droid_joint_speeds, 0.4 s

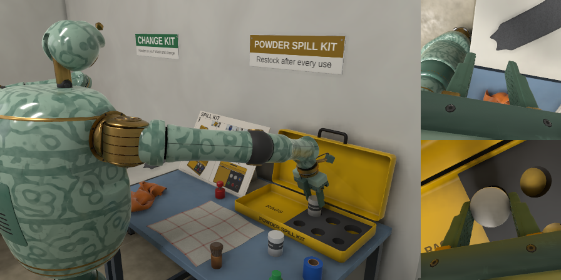R joints 86 41 -102 45 -109 64 11, 645 -459 78, 31 -12 -94, -34 -94 1, 45. L joints 81 89 -68 120 134 -120 -28, 349 432 236, 0 0 -100, 99 -17 0, 40. Torso joints 376. Base. Camera -406 -864 653, 73 60 -31, 63 -78 -2

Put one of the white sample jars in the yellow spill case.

[-0.05, -0.03, 0.00, -0.05, 0.00, -0.04, 0.00, 0.45, 0.00, 0.00, 0.00, 0.00, 0.00, 0.00, 0.00, 0.64, 0.000, 0.000, 0.000, 0.000]
